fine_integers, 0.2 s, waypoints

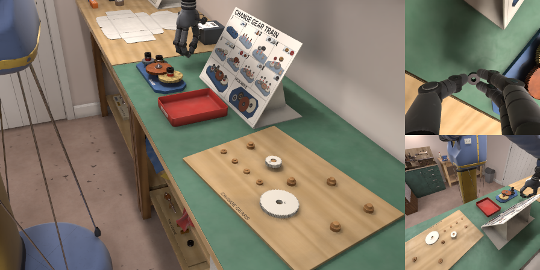R 705 316 925, -2 1 -100, -80 -60 1, 17, tips 0 -21 176, 15 18 177, -15 19 177. Base. Camera 317 -1288 1571, 23 81 -54, 96 -27 1
70511,31595,92479,28085,-14030,-267,1678,0,-2051,17610,1517,1835,17742,-1517,1917,17731,0,0,0

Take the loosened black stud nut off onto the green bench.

70824,31876,89834,25831,-17948,-103,209,0,-1089,17271,1517,1179,17529,-1517,1274,17531,-5,5,1
